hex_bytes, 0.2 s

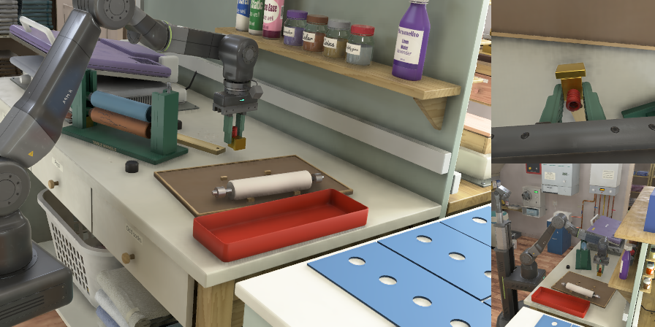R 6 513 1553, 0 100 0, -78 0 -63, 24. Camera 570, 3 35 94, 100 -7 0

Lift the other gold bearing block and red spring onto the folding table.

8057F78C38037FF813FFF
